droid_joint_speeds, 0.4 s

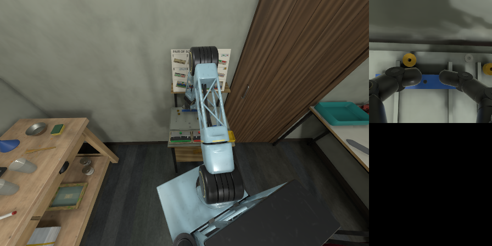R joints 19 55 1 101 55 -10 40, 810 -284 43, 43 -28 -86, -44 -90 7, 25, tips 0 -25 158, 30 125 157, 0 23 160, -30 125 157. Torso joints 610. Camera 8 170 935, 57 -27 -78, -43 -90 0

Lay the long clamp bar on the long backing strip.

[0.01, 0.12, 0.00, -0.12, -0.01, 0.01, 0.00, 0.84, 0.000, 0.000, 0.000, 0.000, 0.000, 0.000, 0.000, 0.000, 0.000, 0.000, 0.000, 0.000, 0.001]
